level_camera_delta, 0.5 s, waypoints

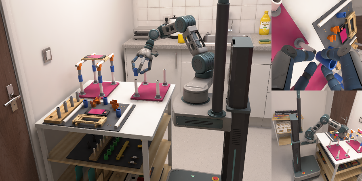R -13 588 1775, -43 82 -39, -90 -41 13, 29, tips 0 -20 153, 26 0 157, 0 28 157, -13 0 151. Base. Camera 1578, -2 38 93, 100 6 0

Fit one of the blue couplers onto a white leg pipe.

R498527503497500500485t500500500i484500493m500484493r499500500 B500500500
